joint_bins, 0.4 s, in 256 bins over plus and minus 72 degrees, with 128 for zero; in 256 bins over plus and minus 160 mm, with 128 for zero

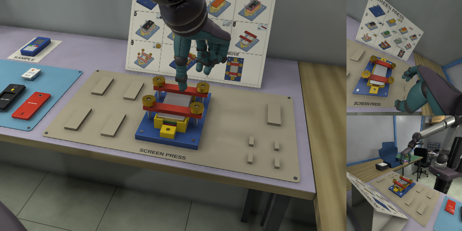R joints -60 9 -70 110 34 35 -39, 512 5 190, 0 0 -100, 99 17 0, 60, tips 15 9 124, 23 84 125, 6 84 125, -10 40 66, -21 39 59. Torso joints 613. Camera 105 -317 503, 58 53 -62, 68 -73 2

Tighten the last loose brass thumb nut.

done
